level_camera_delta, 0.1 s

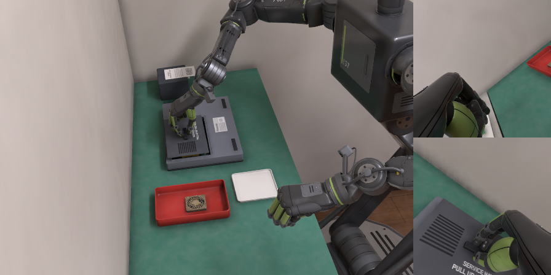R -143 913 1270, -2 100 -2, -100 -2 -7, 7, tips 13 35 125, 24 56 126, 7 57 126, -10 43 56, -22 42 51. L 94 792 744, -42 91 2, 91 42 -2, 0, tips 22 -44 81, 17 -48 125, 6 -44 74, -10 -40 66, -22 -39 60. Base. Camera 1769, -5 60 80, 100 8 0

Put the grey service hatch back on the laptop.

R501500500501501500493t503521493i498491497m499491496r500499500l500500500 L500500500t500499500i500500500m500500500r500500500l500500500 B500500500
